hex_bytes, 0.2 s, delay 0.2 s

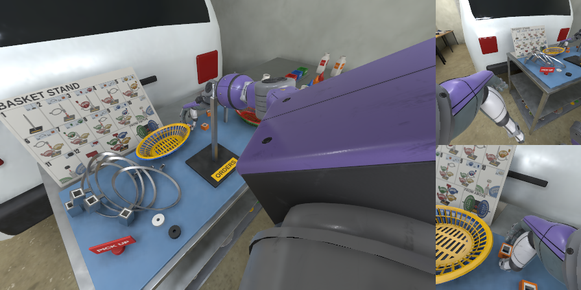R -140 464 621, -23 94 -25, -74 0 67, 41, tips 15 19 124, 24 75 125, 6 75 126, -10 40 66. L -347 325 -271, 37 87 33, 66 0 -75, 96, tips 15 12 123, 21 -106 124, 4 -106 125, -13 -107 122. Base. Head -62 44. Camera 1276, 0 69 72, 100 0 0

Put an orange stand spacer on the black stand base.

800800800800800800A947FC8417F78017C48048007B17F3800800800800800800800800800000800800800800800800800800800800800800800800800800800
